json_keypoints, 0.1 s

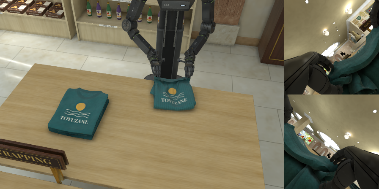R 497 -104 845, 76 12 -64, 64 10 77, 57, tips 13 4 105, 18 74 105, 3 74 105, -11 74 102, -23 73 92. L 494 92 845, 76 -9 -64, -64 9 -77, 46, tips 13 -11 105, 17 -69 105, 3 -71 105, -11 -68 102, -23 -69 92. Base. Camera 1880 -177 2055, -70 -2 -71, -4 100 1
{"right": {"points": [406.2, -118.0, 922.8, 472.4, -107.4, 816.0, 521.4, -100.0, 875.0], "thumb": [12.6, 4.4, 104.6], "index": [17.5, 73.9, 105.5], "middle": [3.5, 74.1, 105.2], "ring": [-10.8, 74.4, 102.5], "little": [-22.6, 73.5, 92.1]}, "left": {"points": [402.6, 103.3, 922.8, 472.5, 95.1, 820.1, 514.9, 89.3, 870.9], "thumb": [12.7, -11.2, 104.7], "index": [17.5, -69.1, 105.2], "middle": [3.5, -71.4, 105.4], "ring": [-10.5, -67.8, 101.9], "little": [-22.7, -68.9, 92.0]}, "base": [0.0, 0.0, 0.000]}

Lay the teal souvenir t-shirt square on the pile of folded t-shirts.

{"right": {"points": [404.1, -117.2, 924.0, 470.3, -106.6, 817.4, 519.3, -99.2, 876.3], "thumb": [12.9, 4.3, 104.5], "index": [17.5, 73.8, 105.5], "middle": [3.5, 74.2, 105.1], "ring": [-10.9, 74.4, 102.5], "little": [-22.7, 76.0, 91.0]}, "left": {"points": [400.4, 103.2, 923.1, 471.5, 94.7, 821.8, 511.6, 89.3, 869.9], "thumb": [12.4, -11.9, 104.7], "index": [17.5, -66.7, 105.2], "middle": [3.5, -68.0, 105.4], "ring": [-10.5, -63.6, 101.8], "little": [-22.7, -65.5, 92.2]}, "base": [-0.2, -0.1, 0.000]}
